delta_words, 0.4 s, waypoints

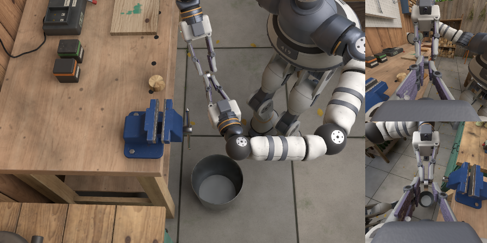R -13 992 663, 22 69 -69, -96 0 -30, 28. L -1 1013 623, -30 6 95, 95 1 30, 9. Camera 2064, -7 90 44, 100 8 0

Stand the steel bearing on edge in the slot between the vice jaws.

R down 2 near 2 tipaway 0 close 28 L right 0 tipaway 0 close 9
